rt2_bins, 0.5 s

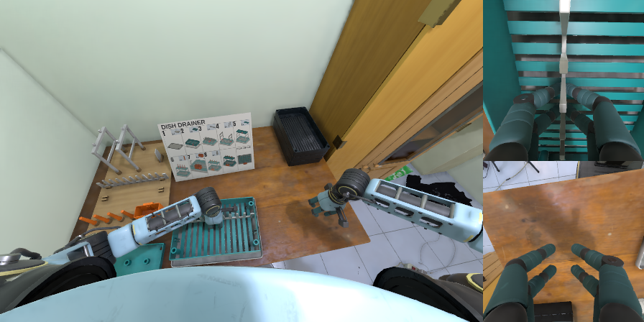R 334 -300 130, 0 0 -100, -9 100 0, 22, tips 19 -19 131, 19 19 131, -19 19 131, -19 -19 131. L 307 114 42, 0 1 -100, -99 -12 -1, 0, tips 19 7 130, 19 -7 130, -19 -7 130, -19 6 130. Base. Camera 124 1 755, 57 2 -82, 3 -100 0

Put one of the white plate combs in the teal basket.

0 128 128 128 128 128 128 205 128 128 128 128 128 128 128 128 128 128 128 128 128 127 129 128 128 128 238 128 157 145 128 88 165 128 88 163 128 169 165 128 128 128
